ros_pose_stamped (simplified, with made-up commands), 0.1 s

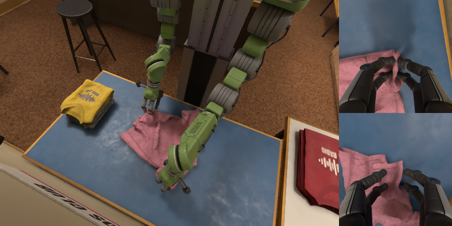R 338 -150 874, 25 0 -97, -97 0 -25, 37, tips 19 -26 147, 18 26 146, -18 26 147, -18 -26 146. L 627 75 856, 15 -6 -99, 85 -50 16, 0, tips 18 9 144, 18 -7 144, -18 -10 145, -18 6 143. Base. Camera 763 94 1615, -51 -17 -85, -40 91 6
right_pose: {position: {x: 0.3380, y: -0.1503, z: 0.8737}, orientation: {x: -0.700, y: 0.703, z: -0.089, w: 0.087}}
right_gripper: {position: 0.0365}
right_thumb: {thumb_x: 0.0186, thumb_y: -0.0262, thumb_z: 0.1466}
right_index: {index_x: 0.0184, index_y: 0.0264, index_z: 0.1464}
right_middle: {middle_x: -0.0184, middle_y: 0.0261, middle_z: 0.1466}
right_ring: {ring_x: -0.0184, ring_y: -0.0259, ring_z: 0.1464}
left_pose: {position: {x: 0.6267, y: 0.0755, z: 0.8563}, orientation: {x: 0.864, y: 0.498, z: 0.049, w: 0.062}}
left_gripper: {position: 0.0002}
left_thumb: {thumb_x: 0.0180, thumb_y: 0.0088, thumb_z: 0.1441}
left_index: {index_x: 0.0184, index_y: -0.0074, index_z: 0.1436}
left_middle: {middle_x: -0.0184, middle_y: -0.0097, middle_z: 0.1447}
left_ring: {ring_x: -0.0184, ring_y: 0.0064, ring_z: 0.1435}
base: {forward: 0.0000, left: 0.0000, turn_left: 0.000}

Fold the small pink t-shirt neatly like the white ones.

right_pose: {position: {x: 0.3381, y: -0.1553, z: 0.8966}, orientation: {x: -0.701, y: 0.704, z: -0.083, w: 0.078}}
right_gripper: {position: 0.0437}
right_thumb: {thumb_x: 0.0187, thumb_y: -0.0289, thumb_z: 0.1466}
right_index: {index_x: 0.0184, index_y: 0.0291, index_z: 0.1464}
right_middle: {middle_x: -0.0184, middle_y: 0.0295, middle_z: 0.1466}
right_ring: {ring_x: -0.0184, ring_y: -0.0299, ring_z: 0.1463}
left_pose: {position: {x: 0.6266, y: 0.0752, z: 0.8564}, orientation: {x: 0.864, y: 0.498, z: 0.049, w: 0.062}}
left_gripper: {position: 0.0000}
left_thumb: {thumb_x: 0.0182, thumb_y: -0.0121, thumb_z: 0.1322}
left_index: {index_x: 0.0184, index_y: 0.0227, index_z: 0.1247}
left_middle: {middle_x: -0.0184, middle_y: 0.0228, middle_z: 0.1249}
left_ring: {ring_x: -0.0184, ring_y: -0.0215, ring_z: 0.1257}
base: {forward: -0.0001, left: 0.0000, turn_left: 0.000}
